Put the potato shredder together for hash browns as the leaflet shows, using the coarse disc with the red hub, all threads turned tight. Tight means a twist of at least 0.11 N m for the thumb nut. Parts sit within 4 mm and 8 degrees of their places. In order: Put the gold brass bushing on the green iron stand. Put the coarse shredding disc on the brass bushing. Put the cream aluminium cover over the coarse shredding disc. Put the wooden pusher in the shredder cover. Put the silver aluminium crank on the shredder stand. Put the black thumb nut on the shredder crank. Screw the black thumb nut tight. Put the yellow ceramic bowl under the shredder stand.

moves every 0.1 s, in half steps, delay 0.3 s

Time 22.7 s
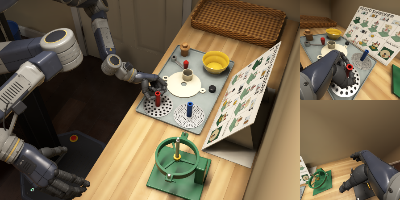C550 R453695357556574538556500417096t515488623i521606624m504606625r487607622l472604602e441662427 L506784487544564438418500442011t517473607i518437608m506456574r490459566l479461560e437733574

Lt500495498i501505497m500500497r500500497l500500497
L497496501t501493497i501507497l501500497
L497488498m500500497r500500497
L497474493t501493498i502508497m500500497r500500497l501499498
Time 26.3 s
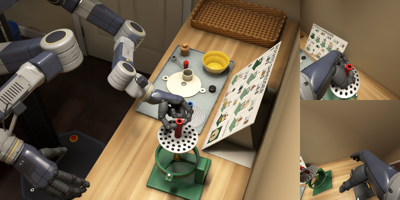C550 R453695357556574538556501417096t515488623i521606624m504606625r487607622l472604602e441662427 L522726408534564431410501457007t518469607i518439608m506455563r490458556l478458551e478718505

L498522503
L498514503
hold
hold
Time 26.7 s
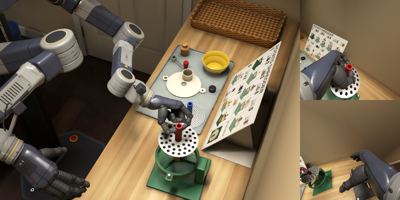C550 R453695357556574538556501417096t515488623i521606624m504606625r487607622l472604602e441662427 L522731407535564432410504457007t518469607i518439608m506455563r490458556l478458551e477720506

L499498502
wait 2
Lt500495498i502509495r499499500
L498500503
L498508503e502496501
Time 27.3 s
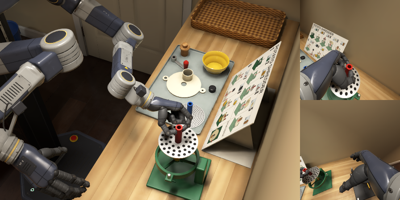C550 R453695357556574538556501417096t515488623i521606624m504606625r487607622l472604602e441662427 L522732407535564432410504457007t518469607i518439608m506455563r490458556l478458551e476721506

L499520502e501500503
L499536502
L499552502
L499560502
L498560503
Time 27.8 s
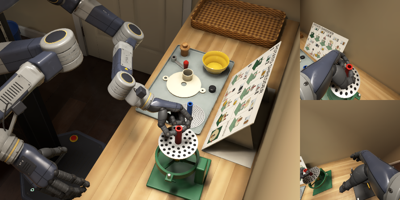C550 R453695357556574538556501417096t515488623i521606624m504606625r487607622l472604602e441662427 L522735407535564432410504457007t518469607i518439608m506455563r490457556l478458551e476722507

L498558503e489514502
L498550503e493508500
L499536502
L499522502t499496498i501507496
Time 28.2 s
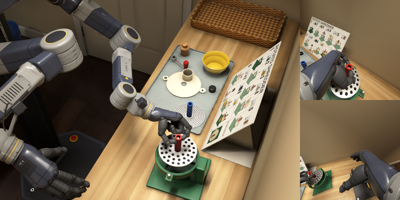C550 R453695357556574538556501417096t515488623i521606624m504606625r487607622l472604602e441662427 L522749407535564432410504457007t518469607i518439608m506455563r490457556l478458551e473726508

L498510503t500499499i500502499
Lt500501500i500499500
Lt500503500i500498500
Lt500504501i500497500
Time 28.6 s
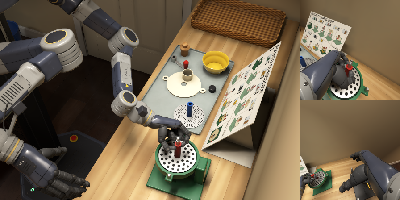C550 R453695357556574538556501417096t515488623i521606624m504606625r487607622l472604602e441662427 L522756407535564432410504457007t518469607i518439608m506455563r490457556l478458551e471727508

Lt500505501i500496500
Lt499508500i499491500m500501505r500501502l501502502
Lt499505499m500502507r500502506l500501503
Lm500502508r500501504l501502506
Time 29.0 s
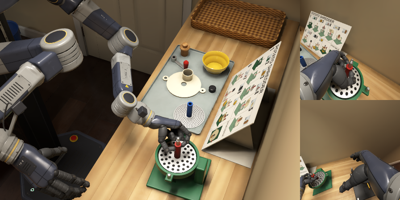C550 R453695357556574538556501417096t515488623i521606624m504606625r487607622l472604602e441662427 L522756407535564432410504457014t518474607i518435608m506455563r490457556l478458551e471727508

Lm500500506
Lm500499504r500500502l500500503
Lm500499503l500500502
Lr500500502
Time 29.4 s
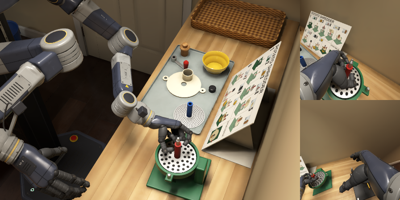C550 R453695357556574538556501417096t515488623i521606624m504606625r487607622l472604602e441662427 L522756407535564432410504457021t517479607i517427608m506457571r490459561l479461557e471727508

Lr500500502
Lr500500502l501500501
L498498503r500500502
L495494511
L491490521r500501501
L486484536501502498500
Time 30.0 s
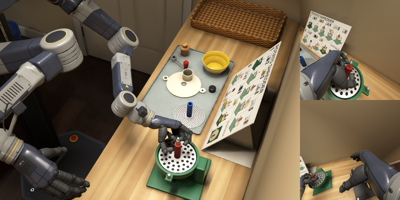C550 R453695357556574538556501417096t515488623i521606624m504606625r487607622l472604602e441662427 L522756407535564432410504457022t517479606i517427608m506456574r490459564l479461559e471727508

L484480547r500501501
L487484542500502500500
L491490528
L496494514502502501500
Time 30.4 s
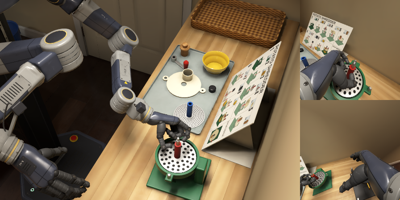C550 R453695357556574538556501417096t515488623i521606624m504606625r487607622l472604602e441662427 L520754413535565432410505458022t517479606i517427608m506456574r490460566l479461559e471730515

hold
L497498501500500500500
hold
hold
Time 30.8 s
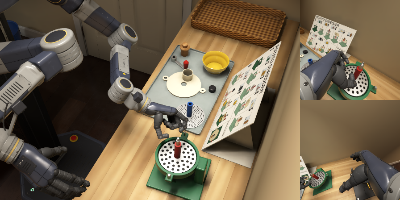C550 R453695357556574538556500417096t515488623i521606624m504606625r487607622l472604602e441662427 L519752418534565432409504459022t517479606i517427608m506456574r490460566l479461559e470731519

hold
Lt500501501i500499502m500500501
Lt501505508i500492510m499499511
Lt501516516i501480516m498490532
Lt499527516i504474514m499461547
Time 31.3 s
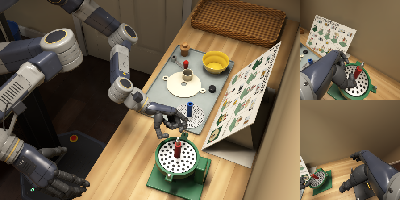C550 R453695357556574538556500417096t515488623i521606624m504606625r487607622l472604602e441662427 L518752418534565432409504459022t517479607i517427608m506456574r490460566l479461559e470732518

Lt498527508i505478506m501441538
Lt498518500i506490500m502455518
Lt499508498i504496499m501474502
Lt499503499i502497499m500489499
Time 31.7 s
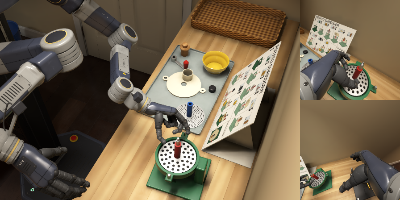C550 R453695357556574538556501417096t515488623i521606624m504606625r487607622l472604602e441662427 L518752418534565432409504459079t517505625i520399625m505423623r490460566l479461559e470732518

hold
hold
hold
hold
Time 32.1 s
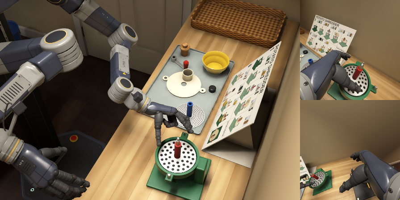C550 R453695357556574538556501417096t515488623i521606624m504606625r487607622l472604602e441662427 L518752418534565432409504459096t515512623i524396625m506395625r490460566l479461559e470732518

hold
L503502514500502500500t500490501i500504500m500505500e506498513
L506504528502506501500t500483501i500512500m500512500
L511508553504512501500t500484501i500511500m500512500
L514512574506518502500t500492500i500507499m500512500e485512581
L518514590508522503500t500494500i500507499m500510500e482506598
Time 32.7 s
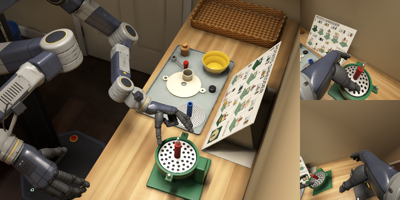C550 R453695357556574538556501417096t515488623i521606624m504606625r487607622l472604602e441662427 L519752420532566432408504461088t515503624i523401627m506399625r490460566l479461559e470732522

L519516599508522503500t500493500i500501500m500502500r500500499e478498603
L523516601508524503500t500497500i500502500m500502500r500499500e478488603
L523516601511524502500t500497500i500502500m500502500e484472602
L523518601511524502500t500493500i500506500m500505500r500500499l500500499e492454600
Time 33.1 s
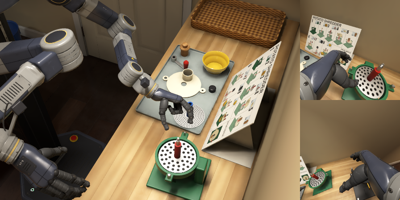C550 R453695357556574538556501417096t515488623i521606624m504606625r487607622l472604602e441662426 L523756439521570432403505475066t515492624i523412625m506412625r490460566l479461559e466734542

L523518601511524502500t500499500i500501500m500501500r500501500l500501500e500436595
L523516601509524501500t500503500i500501500m500501500e508416591
L522516602509524501500r500500501l500500501
L520518601511524502500
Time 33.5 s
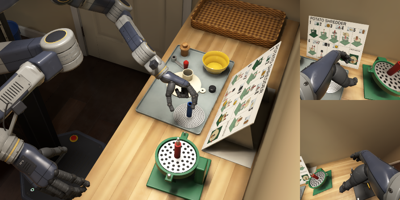C550 R453695357556574538556501417096t515488623i521606624m504606625r487607622l472604602e441662426 L527760460508575434400505493057t515487624i523415625m506415625r490460565l479461559e463725564

L519518599509524504500
L519518591508522503500
Re500502500 L522514586507518500500e573316454
L524510587508520498500e559352431
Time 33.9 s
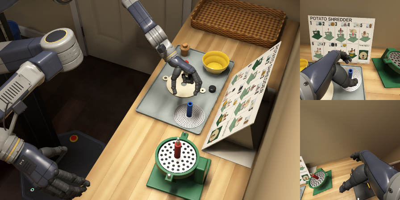C550 R453695358556574538556500417096t515488623i521606624m504606625r487607622l472604602e441662426 L531765482495579439401503512062t515492624i523414625m506415625r490460566l478461560e468698579

L521508592508524498500e534418448
L519512596510524499500e507476486
L516518599510524499500e497516508
L515520601510524499500e495536516
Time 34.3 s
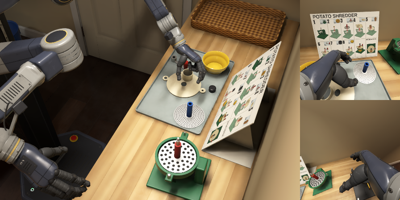C550 R453695357556574538556501417096t515488623i521606624m504606625r487607622l472604602e441662427 L537768503487583445404503527062t515492624i523414625m506415625r490460566l478461560e479669570

L516518599510524499500e492542516
L512528580508522498500e495554511
L504544553507516500500e498568503
L496544524506510499500e496560502
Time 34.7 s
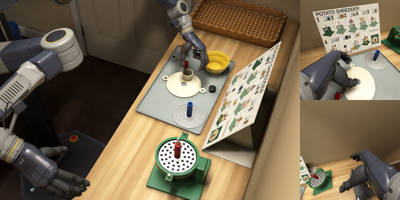C550 R453695358556574538556500417096t515488623i521606624m504606625r487607622l472604602e441662427 L541772525479587455410501545062t515492624i523414625m506415625r490460566l478461560e477674573

L492532505e497540501
L492520495
hold
hold
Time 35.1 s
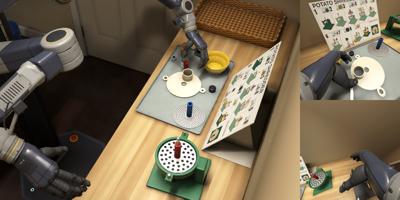C550 R453695358556574538556500417096t515488623i521606624m504606625r487607622l472604602e441662426 L541781532475588460415500552062t515492624i523414625m506415625r490460566l478461560e475686574

hold
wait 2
L498496496
L496496495
hold
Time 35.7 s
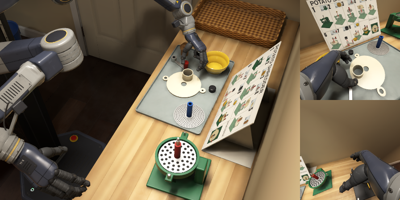C550 R453695358556574538556500417096t515488623i521606624m504606625r487607622l472604602e441662427 L541782532476588460414500552062t515492624i523414625m506415625r490460566l478461560e475686574

hold
L498500499
L493508496
L490518489e498524499
L487530484e492536502
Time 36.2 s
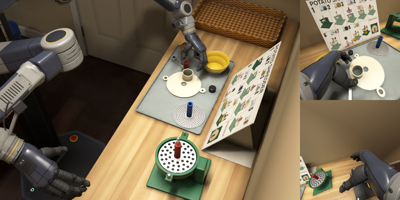C550 R453695358556574538556500417096t515488623i521606624m504606625r487607622l472604602e441662426 L541782531476588460414500552062t515492624i523414625m506415625r490460566l478461560e475686574

L485536483500500500500t500495500i500504500m500504500e494544498
L487532484498502499500t500494500i500505500m500505500e497538493
L490522489i500505500m500505500e496528495
L494510494500500500500t500495500i500505500m500505500e497518498
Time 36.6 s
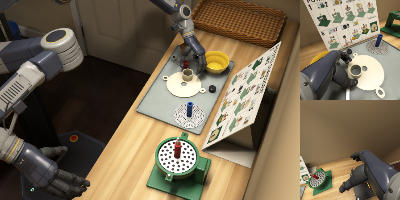C550 R453695358556574538556500417096t515488623i521606624m504606625r487607622l472604602e441662426 L539787529476588460415500552062t515492624i523415625m506415625r490460566l478461560e474693574

L497502498t500496500i500505500m500505500e496510499
Lt500496500i500505500m500505500e498506499
Lt500496500i500505500m500505500
Lt500501500i500505500m500505500e494506501
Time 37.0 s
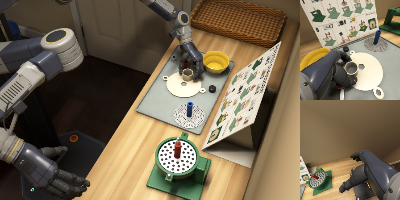C550 R453695358556574538556500417096t515488623i521606624m504606625r487607622l472604602e441662427 L538792527475588460415500552049t515485624i523421625m506421625r490460566l478461560e473697574

Li501500500m500505500
Lt500488498i500505499m500504498r500500499l501500499
Lt502473495i499510498m500509497r500500497l501500497
Lt503464490i498516496m500513495
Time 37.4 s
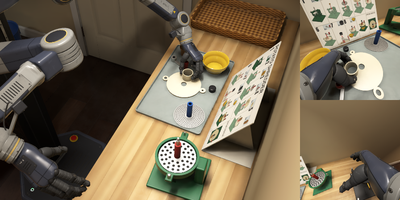C550 R453695358556574538556500417096t515488623i521606624m504606625r487607622l472604602e441662427 L538792527475588460415500552044t515485624i523426626m506426625r490460566l478461560e472698575

Lm500514495r500500497l501500497
L498496499t503466489i498519495m500517494r500500497l501500497
L498488499497500501500
L498478499496500502500r500500497l500500498
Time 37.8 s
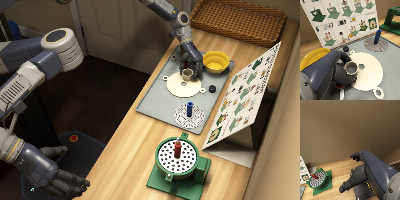C550 R453695358556574538556500417096t515488623i521606624m504606625r487607622l472604602e441662427 L538792527475588460415500552040t515481624i524426625m506427625r490460564l479461557e472698575

L497462501493500503500r500500497l500500498
L499448502491500503500
L499442502487498506500m499516495r500499498l500499498
L497444501487500506500
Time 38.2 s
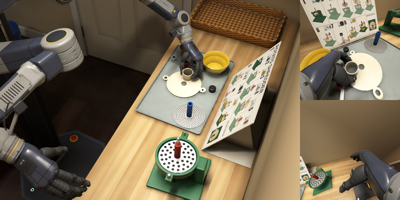C550 R453695358556574538556500417096t515488623i521606624m504606625r487607622l472604602e441662426 L538789527474587458415500553039t515481624i524426625m506427625r490460560l479461554e472696576

L497456501491500503500
L499470502493500503500t504465489r500499499l500499499
L497484501
hold
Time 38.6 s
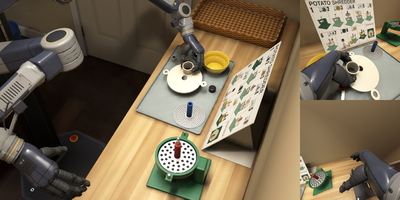C550 R453695358556574538556500417096t515488623i521606624m504606625r487607622l472604602e441662426 L538778527471582451415501552039t514481624i524427625m506427624r490460558l479460552e471691578

L497496498r499499499l500499499
hold
hold
Lt505465489r500499499
